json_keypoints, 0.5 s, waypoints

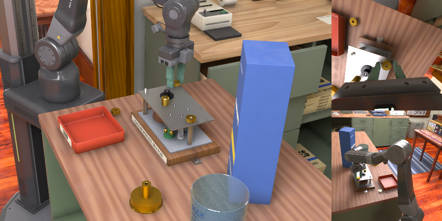R 556 42 125, 0 0 -100, 3 100 0, 37. Base. Camera 1363 -1047 850, -52 68 -52, 78 63 3
{"arm": {"points": [555.8, 42.6, 244.6, 554.9, 14.0, 124.6, 556.5, 70.7, 124.5]}, "base": [0.0, 0.0, 0.000]}

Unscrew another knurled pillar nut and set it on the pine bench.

{"arm": {"points": [556.3, 41.6, 244.3, 529.4, 32.7, 124.3, 583.1, 51.0, 124.3]}}
